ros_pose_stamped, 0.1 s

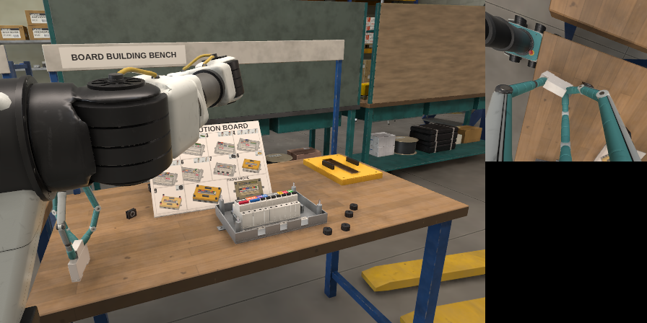R 395 -71 96, 0 0 -100, 98 -20 0, 29, tips 0 -51 201, 6 1 198, -5 1 198. Base. Camera -373 -205 497, 89 -33 -30, -35 -93 -3
pose: {position: {x: 0.3949, y: -0.0708, z: 0.0962}, orientation: {x: 0.775, y: 0.632, z: 0.003, w: 0.001}}
gripper: {position: 0.0287}
thumb: {thumb_x: 0.0000, thumb_y: -0.0508, thumb_z: 0.2008}
index: {index_x: 0.0058, index_y: 0.0010, index_z: 0.1983}
middle: {middle_x: -0.0053, middle_y: 0.0010, middle_z: 0.1982}
base: {forward: 0.0000, left: 0.0000, turn_left: 0.000}

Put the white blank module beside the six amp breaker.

pose: {position: {x: 0.4020, y: -0.1445, z: 0.1231}, orientation: {x: 0.871, y: 0.491, z: 0.002, w: 0.000}}
gripper: {position: 0.0322}
thumb: {thumb_x: 0.0000, thumb_y: -0.0196, thumb_z: 0.1972}
index: {index_x: -0.0110, index_y: -0.0216, index_z: 0.1858}
middle: {middle_x: 0.0113, middle_y: -0.0217, middle_z: 0.1857}
base: {forward: 0.0000, left: -0.0002, turn_left: 0.000}
